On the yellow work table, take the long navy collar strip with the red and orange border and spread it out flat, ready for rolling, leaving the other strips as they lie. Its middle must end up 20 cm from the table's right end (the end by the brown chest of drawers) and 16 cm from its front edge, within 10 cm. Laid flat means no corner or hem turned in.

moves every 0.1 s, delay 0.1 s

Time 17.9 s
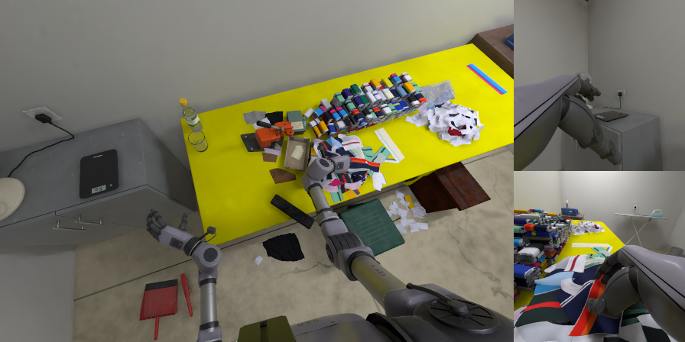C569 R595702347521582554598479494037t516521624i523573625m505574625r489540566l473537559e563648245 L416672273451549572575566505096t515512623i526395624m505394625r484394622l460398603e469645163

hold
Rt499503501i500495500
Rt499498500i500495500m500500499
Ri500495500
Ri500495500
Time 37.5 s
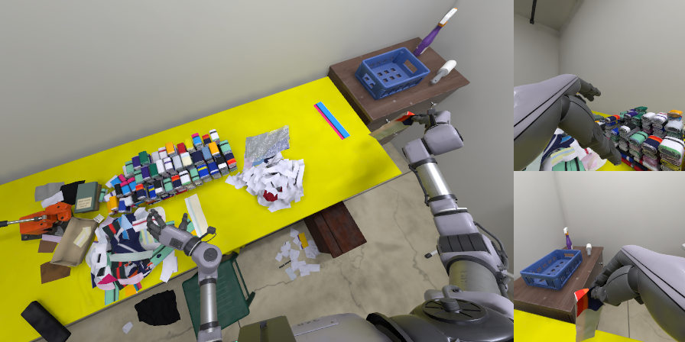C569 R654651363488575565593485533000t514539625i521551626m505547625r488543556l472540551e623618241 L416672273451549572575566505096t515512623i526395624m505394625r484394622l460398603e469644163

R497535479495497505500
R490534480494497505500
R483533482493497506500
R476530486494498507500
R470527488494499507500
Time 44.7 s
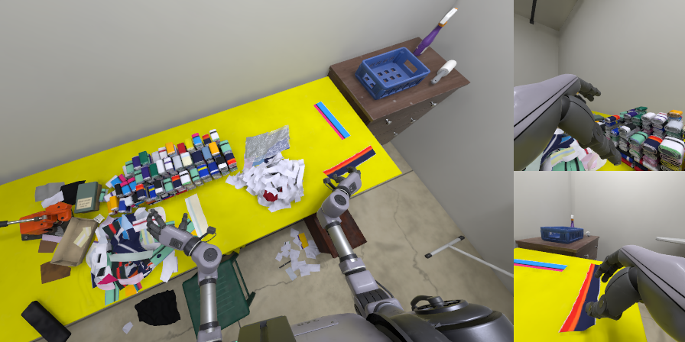C569 R595688321503576565590470531045t515516625i523576625m505577625r489540566l473538560e586646201 L416671273451549572575566505096t515512623i526395624m505394625r484394622l460398603e469644163

R513476480505498509500
R508484487503499506500
R503492494
R501498499500500501500
hold
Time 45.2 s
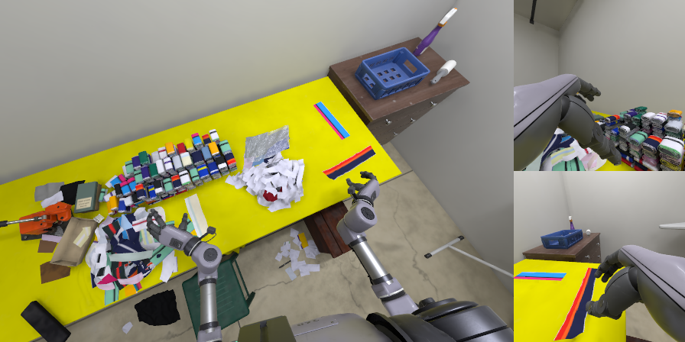C569 R600679313492572569592480532045t515517625i523576625m505577625r489540566l473538560e598639194 L416672273451549572575566505096t515512623i526395624m505394625r484394622l460398603e469644163

hold
hold
hold
hold
hold
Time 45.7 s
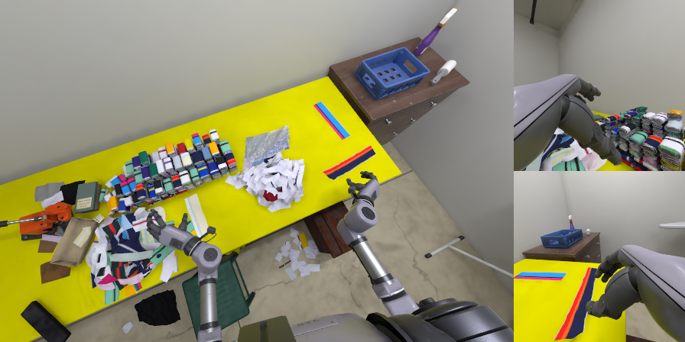C569 R600679313492572569593480532045t515517625i523576625m505577625r489540566l473538560e598639194 L416671273451549572575566505096t515512623i526395624m505394625r484394622l460398603e469644163

hold
hold
hold
hold
hold
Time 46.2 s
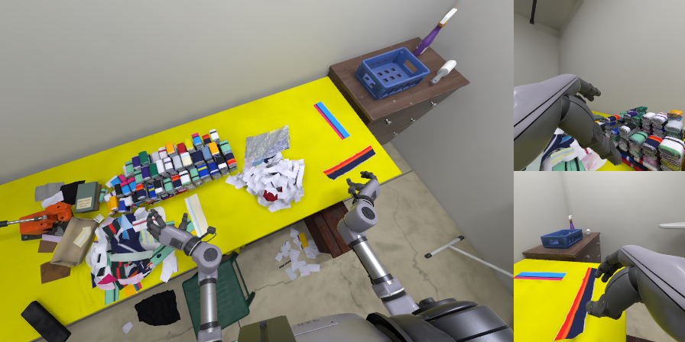C569 R600679313492572569593480532045t515517625i523576625m505577625r489540566l473538560e598639194 L416671273451549572575566505096t515512623i526395624m505394625r484394622l460398603e469644163

done
